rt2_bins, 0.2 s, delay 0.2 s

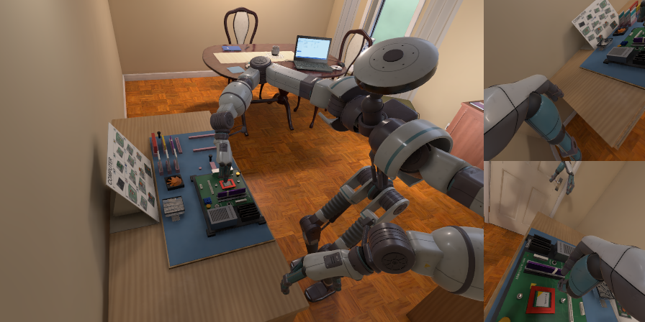R 622 -183 120, 2 12 -99, 30 95 12, 2, tips 22 42 153, 24 75 155, 8 54 93. L 558 416 236, -1 1 -100, -94 34 1, 119, tips 22 14 152, 30 -130 154, 6 -130 154. Base. Camera 918 674 949, -31 -72 -63, -94 33 9

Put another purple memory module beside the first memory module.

0 145 88 137 128 128 94 249 128 128 128 128 128 128 128 128 128 128 128 128 128 128 128 0 128 128 128 128 128 128 128 128 128 128 128 128
